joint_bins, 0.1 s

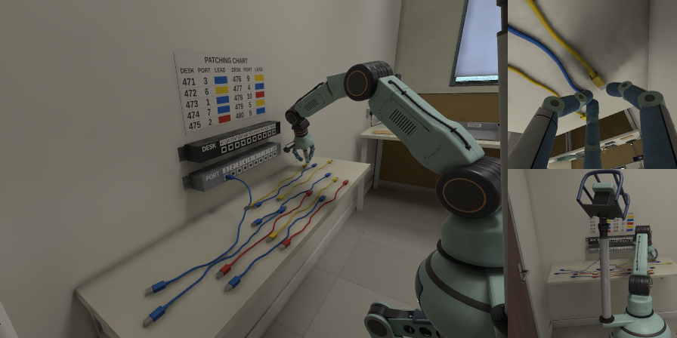R joints 23 34 71 -22 55 47, 541 -338 41, 1 -42 -91, 53 -77 36, 15, tips 0 -8 147, 26 15 147, -8 5 147. Torso joints 125. Base. Camera 42 728 413, 57 -75 -33, -80 -59 -6

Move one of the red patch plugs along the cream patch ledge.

127 118 143 126 124 133 26 128 128 128 128 128 128 128 128 128 128 128 128 128
